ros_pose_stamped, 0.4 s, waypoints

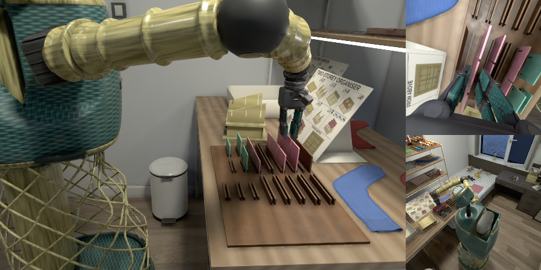R 751 -178 115, 0 -1 -100, -99 13 -1, 22. Base. Camera 299 -1028 460, 17 91 -37, 98 -18 1
pose: {position: {x: 0.7509, y: -0.1777, z: 0.1154}, orientation: {x: 0.661, y: -0.750, z: 0.004, w: 0.001}}
gripper: {position: 0.0220}
base: {forward: 0.0000, left: 0.0000, turn_left: 0.000}

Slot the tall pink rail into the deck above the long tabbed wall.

pose: {position: {x: 0.7515, y: -0.1778, z: 0.0909}, orientation: {x: 0.661, y: -0.750, z: 0.004, w: 0.000}}
